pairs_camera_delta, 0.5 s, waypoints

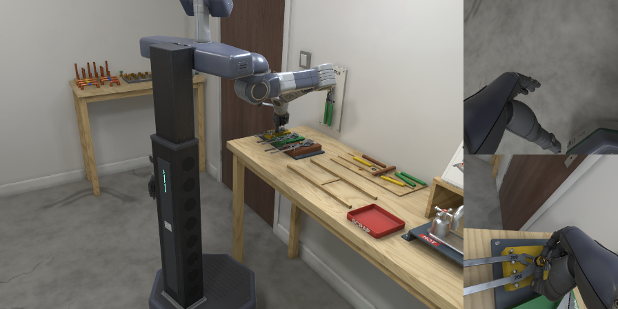R 226 -118 2015, 1 90 44, 16 -43 89, 9, tips 18 30 107, 18 64 108, 6 43 73, -10 40 65, -22 39 59. L -378 227 2212, 26 97 -1, 49 -14 -86, 96, tips 15 12 123, 21 -106 124, 4 -106 125, -13 -107 122, -28 -104 102. Base. Camera 1612, 0 -91 -41

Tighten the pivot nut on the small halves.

R: position x=+0 y=-2 z=+3 rotation rx=+0.5 ry=-22.5 rz=-9.5 grip=-1 thumb thumb_x=+0 thumb_y=+0 thumb_z=+0 index index_x=+0 index_y=-1 index_z=+0 middle middle_x=+0 middle_y=+0 middle_z=+1 ring ring_x=+0 ring_y=+0 ring_z=+1 little little_x=+1 little_y=-1 little_z=+0 | L: position x=+0 y=+0 z=+1 | base forward=+0 left=+0 turn_left=+0.0
